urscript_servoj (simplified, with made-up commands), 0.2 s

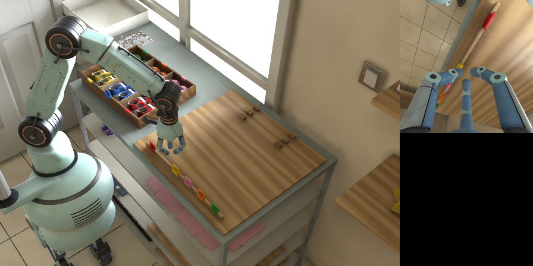R joints 137 25 109 11 54 -55, -348 -324 931, 2 -2 -100, 1 -100 2, 17, tips 0 -17 147, 14 8 147, -14 8 147. Torso joints 165. Base. Camera -1265 308 2144, 54 -45 -71, -63 -77 1
servoj([2.3908, 0.4396, 1.9071, 0.1969, 0.9471, -0.9538])
rq_move(224)
set_thumb([0.000, -0.017, 0.147])
set_index([0.014, 0.008, 0.147])
set_middle([-0.014, 0.008, 0.147])
set_torso([0.165])
set_base([0.000, 0.000, 0.0000])

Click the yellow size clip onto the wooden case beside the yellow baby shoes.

servoj([2.4286, 0.5269, 1.8283, 0.1647, 0.9414, -0.9738])
set_thumb([0.000, -0.016, 0.147])
